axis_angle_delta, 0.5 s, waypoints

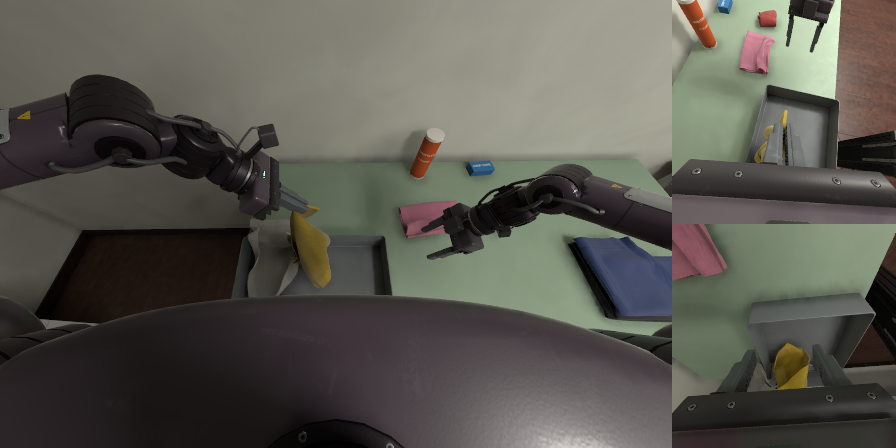R 360 -255 243, -1 50 -87, -100 -1 0, 70. L 367 71 416, 4 -63 -78, -99 -13 6, 3. Base. Head 0 62. Camera 119 -1 805, 47 0 -88, 0 -100 0

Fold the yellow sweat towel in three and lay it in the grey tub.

right position: 0.5 0.7 -1.3; rotation: 1.00 0.03 -0.08 5.0
left position: -0.5 0.5 -0.1; rotation: -0.16 -0.42 -0.89 7.9; gripper: 0.0
base: 0.0 0.0 0.0
head: -0.6 0.0
